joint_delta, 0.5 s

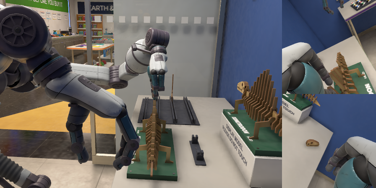R joints 121 87 -60 112 83 -79 24, 652 -519 249, 0 -1 -100, 100 0 0, 50, tips 22 23 153, 30 93 155, 6 94 154. L joints 112 28 -50 94 93 -83 -16, 751 -32 230, 0 -9 -100, -19 98 -9, 3, tips 21 -41 153, 24 -73 155, 9 -56 80. Torso joints 284. Base. Camera 754 -917 489, -6 96 -28, 100 7 1

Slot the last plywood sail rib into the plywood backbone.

R500499500501500499501500t500500500i500500500m500500500 L519504513491511482509501t500500500i499498500m500501512 B500500500
